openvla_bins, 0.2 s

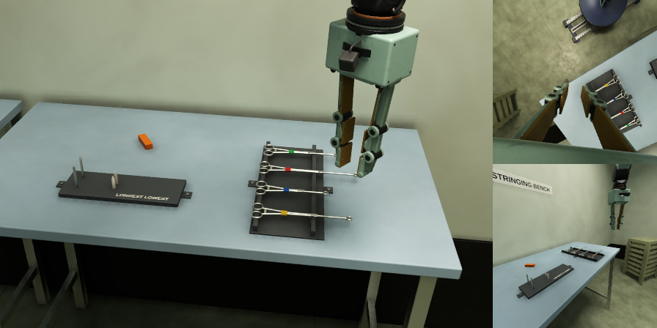R 194 -12 987, -2 86 51, -70 -38 61, 36. Camera 746, 3 -85 -53

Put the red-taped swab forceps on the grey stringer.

117 122 165 128 150 142 52
